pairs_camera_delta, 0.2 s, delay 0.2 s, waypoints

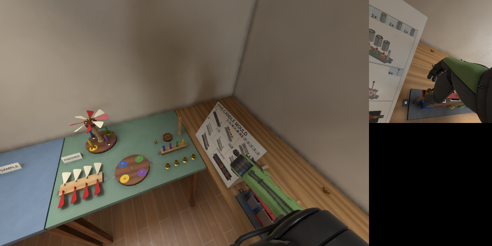R 332 282 705, 6 70 71, 100 -3 -5, 43, tips 8 16 124, 23 74 125, 6 75 125, -10 40 66. Base. Camera 1612, 0 -72 -69

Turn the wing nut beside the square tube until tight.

position x=+25 y=-5 z=+3 rotation rx=+0.3 ry=+0.3 rz=+0.2 grip=-11 thumb thumb_x=+9 thumb_y=+1 thumb_z=+0 index index_x=+0 index_y=+0 index_z=+0 middle middle_x=+0 middle_y=+0 middle_z=+0 ring ring_x=+0 ring_y=+1 ring_z=-1 | base forward=-1 left=+0 turn_left=+0.0
